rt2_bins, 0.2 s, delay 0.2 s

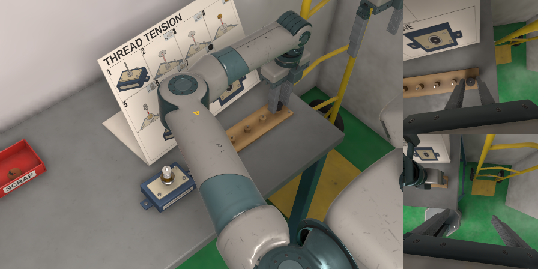R 439 -381 240, 0 0 -100, 0 -100 0, 128. L 537 -197 34, 0 0 -100, 7 -100 0, 34. Base. Camera -94 526 1097, 49 -37 -79, -59 -81 1

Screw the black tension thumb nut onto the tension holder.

0 128 128 128 128 128 128 0 129 128 137 129 128 139 255 128 128 128
